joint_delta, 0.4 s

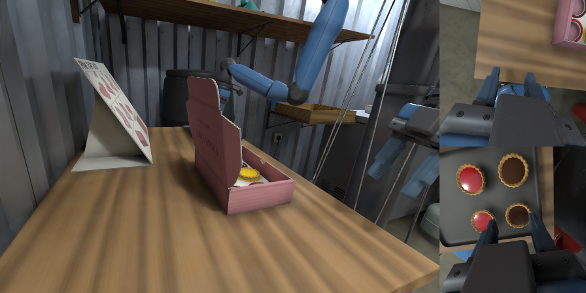R joints 54 5 107 9 -104 -42, 348 -528 894, 21 -3 -98, -16 -99 0, 56. L joints 2 -14 130 10 -92 -11, 422 190 925, 40 -16 -90, -21 -98 8, 45. Torso joints 718. Base. Camera 834 295 1068, -51 -80 -32, -85 52 7

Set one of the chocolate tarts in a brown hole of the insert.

R512495441500561479512 L501500500501500499500 B500500500
